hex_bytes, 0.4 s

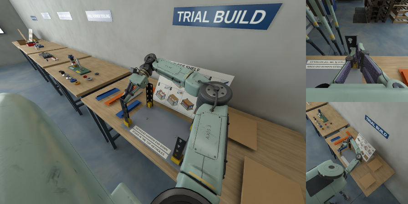R -137 321 402, -53 50 -68, -79 0 61, 2. Base. Head 37 40. Camera 502, 0 65 76, 100 0 0

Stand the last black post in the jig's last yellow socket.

72681388B800800800FFF800800800800800
